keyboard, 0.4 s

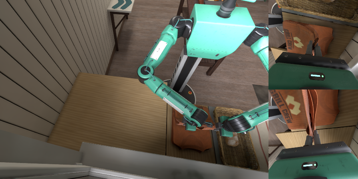R 328 866 252, 3 99 15, -15 15 -98, 7. L 521 865 218, 2 99 14, -15 14 -98, 8. Base. Camera 1871, -1 86 51, 100 1 0

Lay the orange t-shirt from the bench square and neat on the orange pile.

R> a2 f20 s15 i2 x3 L> a2 f20 s16 i2 x3
